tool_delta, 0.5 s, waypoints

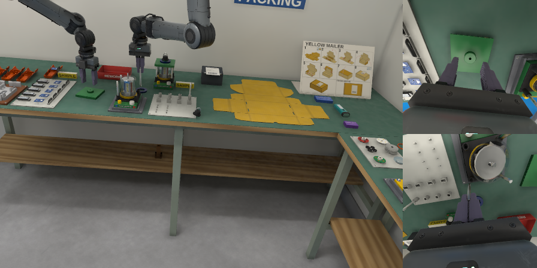R -243 546 1469, 1 100 0, -100 1 -1, 6. L -495 631 1483, 0 100 0, 97 0 -26, 50. Base. Camera 1501, 4 51 86, 100 -9 0

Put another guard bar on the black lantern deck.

R504507502499500500494 L500500500
